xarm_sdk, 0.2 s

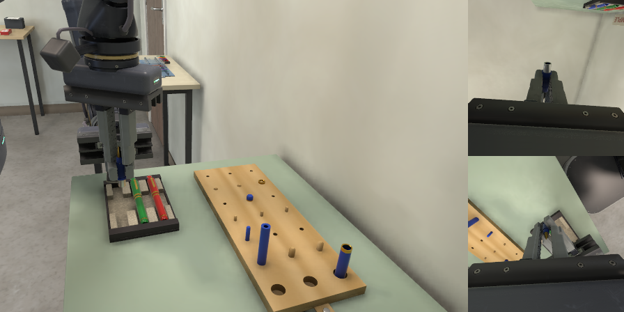R 371 -195 160, 0 0 -100, -85 53 0, 15. L 370 -197 136, -1 -100 0, 100 -1 0, 10. Base. Camera 347 -657 374, 35 83 -43, 93 -36 6
right.set_servo_cartesian([370.6, -195.2, 160.5, 179.8, -0.2, -122.2])
right.set_gripper_position(113)
left.set_servo_cartesian([370.4, -197.3, 135.8, 31.4, 89.9, -59.0])
left.set_gripper_position(78)
base.move(0.0, 0.0, 0.0)

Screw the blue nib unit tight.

right.set_servo_cartesian([370.5, -195.0, 160.8, 180.2, 0.1, -93.7])
left.set_servo_cartesian([370.4, -197.2, 135.6, 43.3, 89.9, -47.1])
left.set_gripper_position(1)
base.move(-0.2, -0.2, 0.0)
